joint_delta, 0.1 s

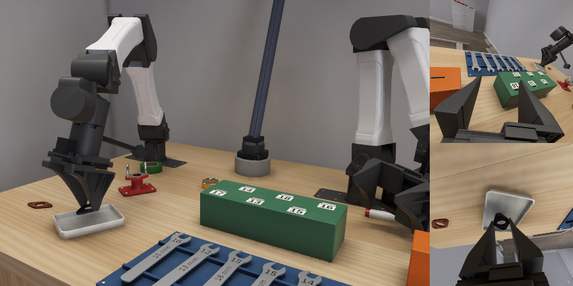R joints 24 31 83 48 98 24, 464 -124 39, 34 0 -94, 1 100 0, 32. L joints -63 -6 161 28 8 95, 284 353 114, 88 -46 -15, -44 -89 14, 75. Camera 917 414 319, -84 -49 -23, -51 86 2

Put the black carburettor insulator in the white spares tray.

R500502513476500501499
